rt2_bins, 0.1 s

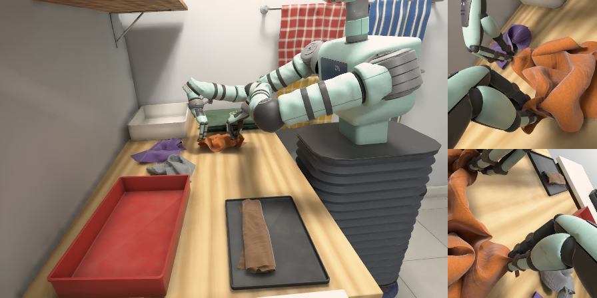R 564 -159 852, 10 0 -99, -28 96 -3, 0, tips 13 34 106, 19 44 106, 2 42 107. L 429 -137 851, 2 0 -100, -100 4 -2, 0, tips 13 -32 105, 19 -42 105, 5 -41 106. Base. Camera 522 838 1258, -4 -90 -43, -100 7 -5

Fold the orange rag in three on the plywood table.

0 127 129 136 129 125 119 255 128 128 128 128 128 128 128 128 128 127 135 136 129 125 123 255 128 128 128 128 128 128 128 128 128 128 128 128
